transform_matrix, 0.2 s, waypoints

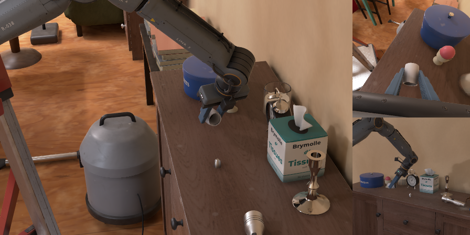R 478 511 49, -49 30 -82, 51 86 0, 42. Camera 1292 -695 903, -53 68 -51, 80 60 -4
matrix: -0.702 0.514 -0.492 0.478 0.418 0.858 0.299 0.511 0.576 0.004 -0.817 0.049; gripper: 0.042

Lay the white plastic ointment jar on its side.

matrix: -0.627 0.515 -0.585 0.469 0.373 0.857 0.355 0.516 0.684 0.004 -0.729 0.039; gripper: 0.037
